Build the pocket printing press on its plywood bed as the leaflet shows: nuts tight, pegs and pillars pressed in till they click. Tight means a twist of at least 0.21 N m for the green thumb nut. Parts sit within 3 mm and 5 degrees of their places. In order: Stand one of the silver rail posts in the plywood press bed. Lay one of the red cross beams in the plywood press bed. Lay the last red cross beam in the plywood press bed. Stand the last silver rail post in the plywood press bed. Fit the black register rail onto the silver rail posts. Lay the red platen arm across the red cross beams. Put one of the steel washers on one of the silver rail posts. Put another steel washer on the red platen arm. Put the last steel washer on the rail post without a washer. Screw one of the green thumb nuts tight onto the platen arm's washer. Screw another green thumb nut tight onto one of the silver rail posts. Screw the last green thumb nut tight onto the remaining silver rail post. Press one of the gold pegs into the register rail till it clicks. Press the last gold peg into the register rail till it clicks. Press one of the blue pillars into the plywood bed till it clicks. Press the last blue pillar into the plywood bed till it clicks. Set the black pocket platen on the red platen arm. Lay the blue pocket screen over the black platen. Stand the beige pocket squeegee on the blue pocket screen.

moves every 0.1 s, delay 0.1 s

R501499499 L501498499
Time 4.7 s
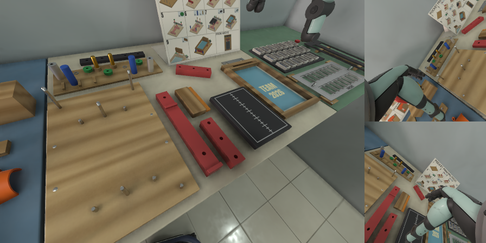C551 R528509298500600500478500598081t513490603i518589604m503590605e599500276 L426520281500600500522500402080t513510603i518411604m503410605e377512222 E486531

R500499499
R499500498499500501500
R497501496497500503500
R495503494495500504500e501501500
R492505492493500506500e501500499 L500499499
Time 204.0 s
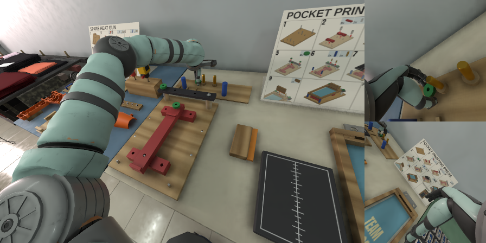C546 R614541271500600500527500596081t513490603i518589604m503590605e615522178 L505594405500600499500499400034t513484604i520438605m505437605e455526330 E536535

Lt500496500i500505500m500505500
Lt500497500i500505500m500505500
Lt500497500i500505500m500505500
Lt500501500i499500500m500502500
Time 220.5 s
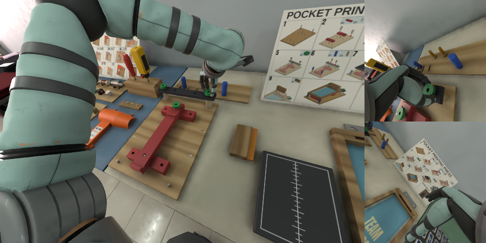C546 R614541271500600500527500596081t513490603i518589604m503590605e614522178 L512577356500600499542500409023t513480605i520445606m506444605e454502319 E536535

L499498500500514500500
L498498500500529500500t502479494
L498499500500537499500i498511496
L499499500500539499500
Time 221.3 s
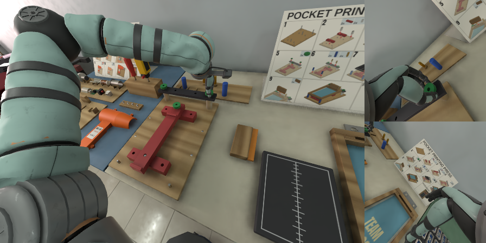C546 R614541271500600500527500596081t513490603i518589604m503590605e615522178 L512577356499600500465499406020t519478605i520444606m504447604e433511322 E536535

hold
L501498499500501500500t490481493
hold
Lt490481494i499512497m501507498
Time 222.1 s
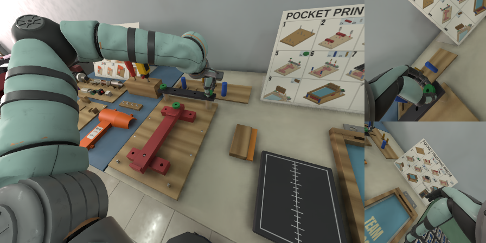C546 R614541271500600500527500596081t513490603i518589604m503590605e614522179 L512577356500600500450500413020t517478605i520446606m505445605e428513322 E536535

L497499500499537500500
L497499500499537500500
L498499500500535499500
L498498500500523499500i499512497
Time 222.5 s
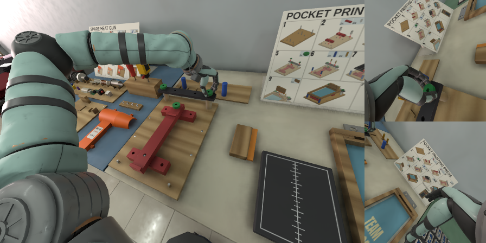C546 R614541271500600500527500596081t513490603i518589604m503590605e615522178 L512577356499600500413499451019t520477604i519445606m505445605e423518322 E536535

L498498500499510500500
hold
L499499499500501500500
hold
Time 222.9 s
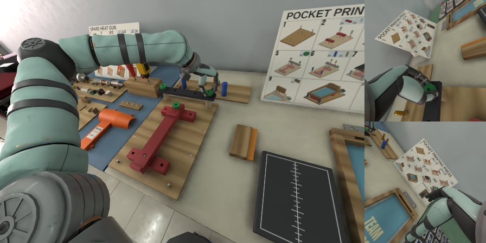C546 R614541271500600500527500596081t513490603i518589604m503590605e614522178 L512577356500600500405500469018t523476604i519444606m505446605e422521323 E536535

hold
Lt491486496i500510497m500505498
Lt495495499i500504499m500502499
Lt499500500i500499500m500499500
Lt499501500i499499500m500498500
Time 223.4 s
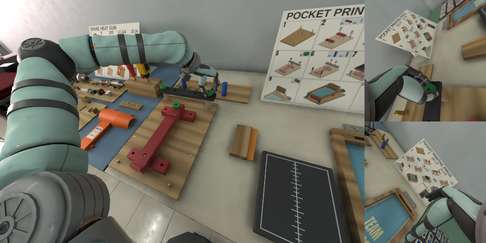C546 R614541271500600500527500596081t513490603i518589604m503590605e615522178 L512577356501600500405501469018t524476604i520444606m504446605e422521323 E536535

Lt498502500i499498500m500498500
Lt498503500i500498500m500497500
Lt497506500i500495499m501495500
Lt492511500i500491499m501490500
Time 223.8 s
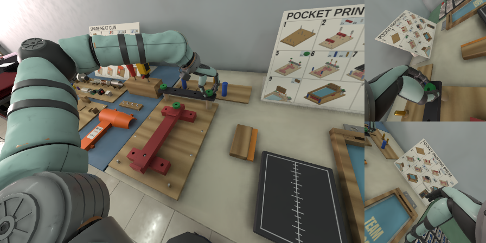C546 R614541271500600500527500596081t513490603i518589604m503590605e615522178 L512577356500600500405500470023t524478604i519441606m504444605e422521323 E536535

L499498499t491508500i500494499
Lt493504500m500496500
L499497499t496500500
L499489499t497499500
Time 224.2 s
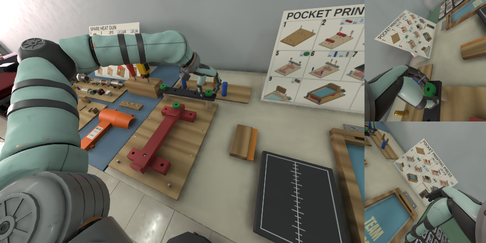C546 R614541271500600500527500596081t513490603i518589604m503590605e615522178 L512577356500600500405500470040t516487604i519434605m505435605e422521323 E536535

L500479501t498497500i501502500m500502500
L500479512500495501500t499495500i501505500m500505500
L499485526500489501500e513492502
L499492536500485500500t500496500i500505500m500505500
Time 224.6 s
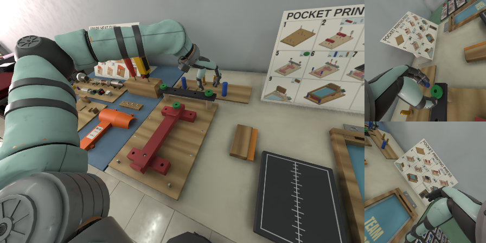C546 R614541271500600500527500596081t513490603i518589604m503590605e615522179 L512570359500600500406500467035t513485604i520436605m505437605e423519323 E536535

L499498540500483500500t500497500i500504500
L498502541501482500500t500499500i500501500m501500500
L499503542501482500500t500496500i499502500m500502500
L499503542501482500500t499500500i500501500m500501500
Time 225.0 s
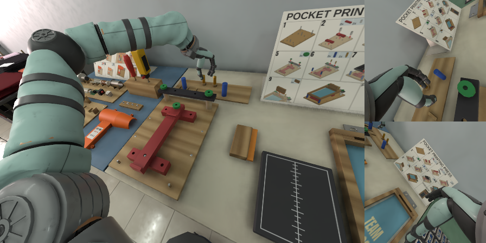C546 R614542271500600500527500596081t513490603i518589604m503590605e615522178 L512570376500600499416499445027t513481604i520441605m505441605e430518325 E536535

L499504541502482500500t500497500i500502500m500502500
L499507540502483500500t501490498i499505499m500505499
L499511538501484500500t500498500i500501500m500501500
L499516526501488500500t500502500i500498500m500499500
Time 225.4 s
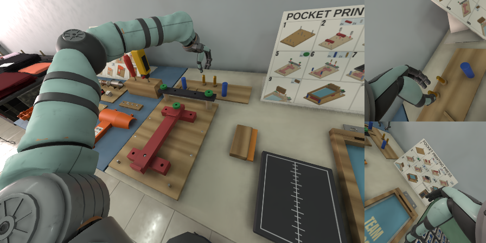C546 R614542271500600500527500596081t513490603i518589604m503590605e615522178 L512572392500600499431499428023t513479604i520443605m505443605e441521328 E536535

L499520513502494500500t499505501
L498515504e508507503
L498507500
L499502499
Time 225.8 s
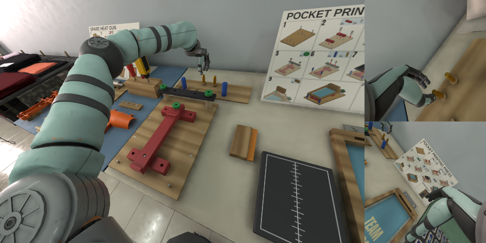C546 R614541271500600500527500596081t513490603i518589604m503590605e615522178 L512579402500600499442499419023t513478604i520442605m505443605e447525329 E536535

hold
hold
hold
L499505498
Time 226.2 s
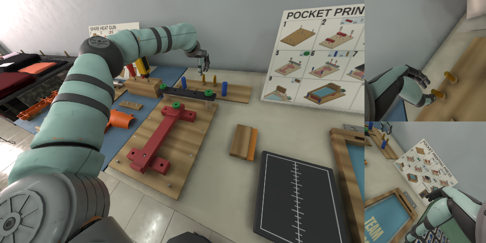C546 R614541271500600500527500596081t513490603i518589604m503590605e615522178 L512580402500600500442500419024t513479604i520442605m505443605e447525330 E536535

L499512499
L499515499
L500513499
L500507498
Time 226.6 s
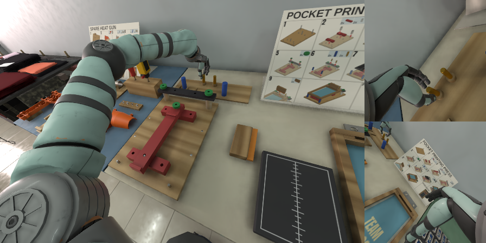C546 R614541271500600500527500596081t513490603i518589604m503590605e615522178 L512586402500600500442500419024t513479604i520442605m505443605e448528330 E536535

L500501498
hold
Lt500497500i500501500m500502500
Lt500495500i500503500m500504500
Lt500495500i500503500m500504500
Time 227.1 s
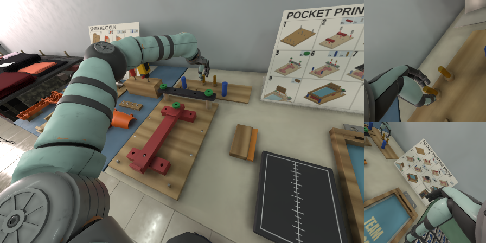C546 R614541271500600500527500596081t513490603i518589604m503590605e615522178 L512587402500600500442500419023t513479604i520442605m505443605e448528330 E536535

Lt500496500i500504500m500504500
Lt500496500i500504500m500504500
Lt500496500i500504500m500504500
Lt500496500i500504500m500504500
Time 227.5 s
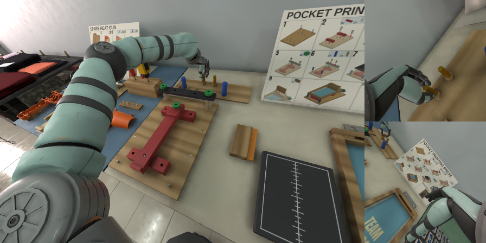C546 R614541271500600500527500596081t513490603i518589604m503590605e615522178 L512587402500600500442500419013t513473605i520447605m505448605e448529330 E536535

Lt500501500i500504500m500505500
Lt500501500i500504500m500499500
Li500504500
Li500505500
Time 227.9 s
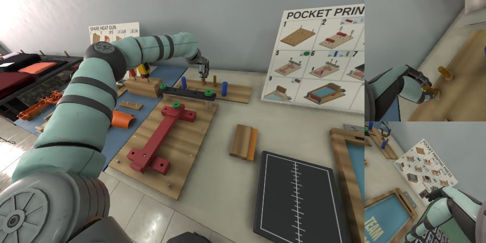C546 R614541271500600500527500596081t513490603i518589604m503590605e615522178 L512587402500600500442500419009t513473605i520451605m505452606e448528330 E536535

Lt500492498i499501499m500504499
Lt501487496i499503498m500507498
hold
L499497499t502488496i499505498m499506498
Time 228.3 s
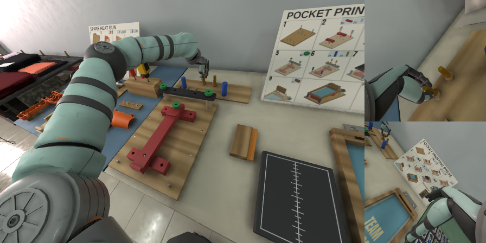C546 R614541271500600500527500596081t513490603i518589604m503590605e615522178 L512587402500600500442500419007t512472605i520452605m506451605e448528330 E536535

L499491499i499506498m499506497
L499485498
L499483498
L499484498
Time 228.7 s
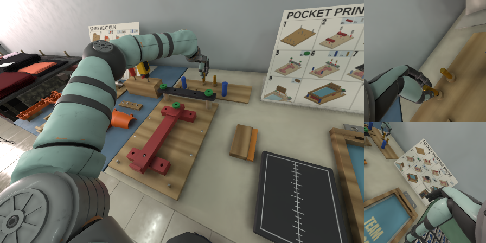C546 R614541271500600500527500596081t513490603i518589604m503590605e615522178 L512585402500600500442500419006t513471604i520452605m505452605e447527330 E536535

L499488499
L499493499
hold
hold
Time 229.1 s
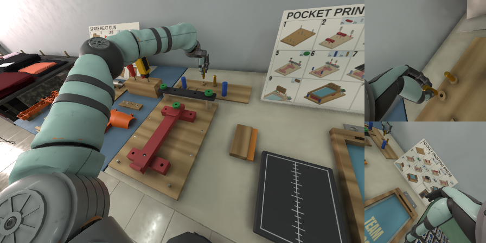C546 R614541271500600500527500596081t513490603i518589604m503590605e615522178 L512580402500600500442500419006t513471604i520452605m505452605e447526330 E536535

L499498499
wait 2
L496488495
L492479491
L482478482501500499500e478482493
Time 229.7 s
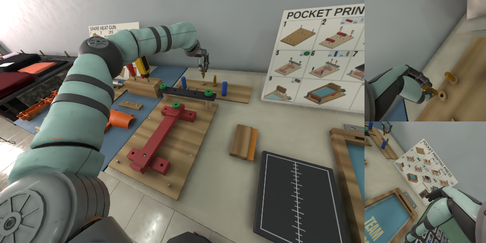C546 R614541271500600500527500596081t513490603i518589604m503590605e615522178 L512579402500600500442500419006t513471604i520452605m505452605e446525329 E536535

L472480473t501487496i498507497m500506498
L467482468501500499500t501486495i498508497m500507497
L466484467501500499500t501484494i498509496
L466487467501500500500
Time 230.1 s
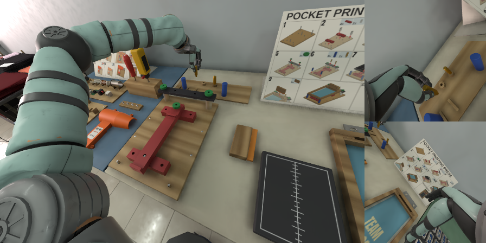C546 R614542271500600500527500596081t513490603i518589604m503590605e615522178 L503571394501600502442502419005t513471604i520452605m505453605e430517324 E536535

L466489467501500500500
L466492467500500499500
L467496468500500499500
L475503476
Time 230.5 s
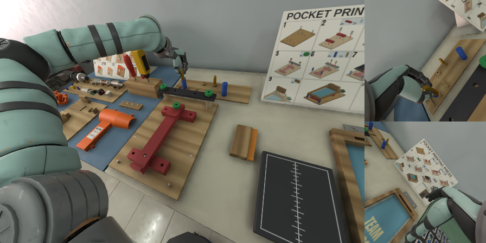C546 R614542271500600500527500596081t513490603i518589604m503590605e615522178 L487566378503600505442506419005t513470604i520452605m505453605e410518315 E536535

L485508485500500500500
L494508493
L499505497t501489497i498506498m500505498
hold
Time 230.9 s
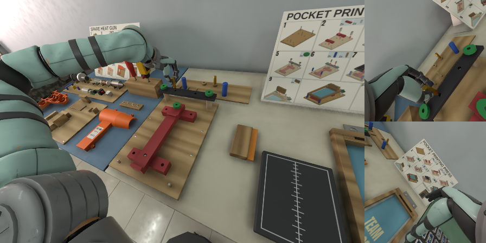C546 R614542271500600500527500596081t513490603i518589604m503590605e615522179 L479569371503600506442507418005t513470604i520452605m505453605e401522310 E536535

L499499499
Lt501489496
hold
hold
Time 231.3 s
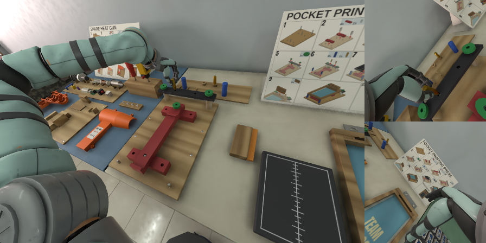C546 R614542271500600500527500596081t513490603i518589604m503590605e615522179 L479570371503600506442506419006t513471605i520452605m506452605e401522310 E536535

hold
L501500499501500502500
L501502500503500504500
L501502500502500503500
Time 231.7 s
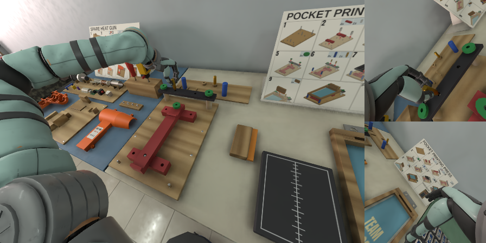C546 R614542271500600500527500596081t513490603i518589604m503590605e615522179 L479570371503600506442506418006t513471604i520452605m506452605e402522310 E536535

L500502499
L499502499
L499501499
Lm499506497
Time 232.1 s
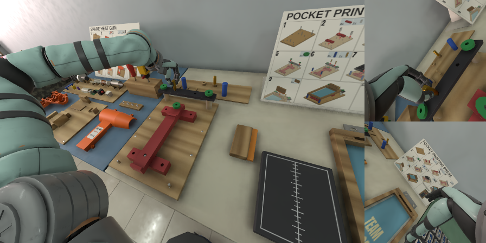C546 R614542271500600500527500596081t513490603i518589604m503590605e615522179 L479572372499600508442506419006t513471604i520452605m506452605e402522311 E536535

Lt502487495i498508497m499507496
Lt502485495m499508496
Lt502484495i498509497
L499500499
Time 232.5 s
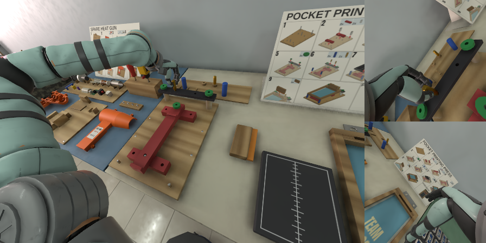C546 R614542271500600500527500596081t513490603i518589604m503590605e615522179 L480572372499600508442506419005t513471604i520452605m505453605e402522311 E536535

L499502499501500500500
L499505499502500499500
L499506499
L498507500
